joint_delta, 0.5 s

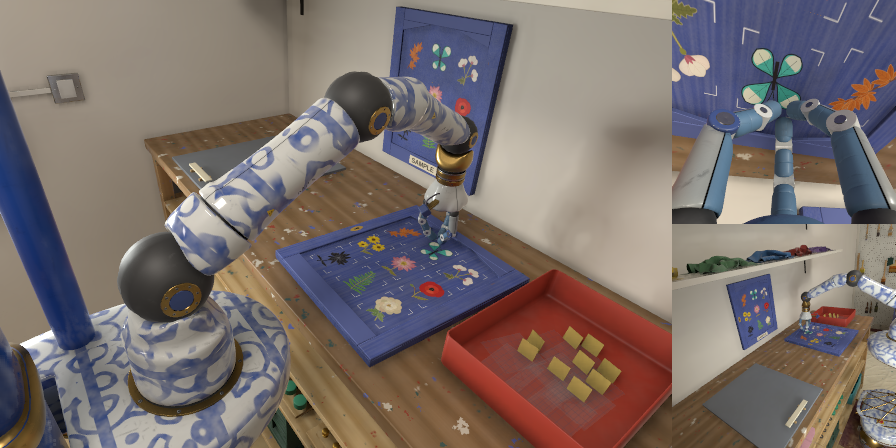R joints 0 54 11 63 -8 59 -63, 670 66 44, 6 4 -100, 30 95 6, 7, tips 0 -12 147, 10 6 146, -10 5 147. Torso joints 494. Base. Camera -29 -462 593, 51 68 -53, 81 -59 3

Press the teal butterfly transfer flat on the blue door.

R485505464481523545631501t500500500i500500501m500500500 B500500500
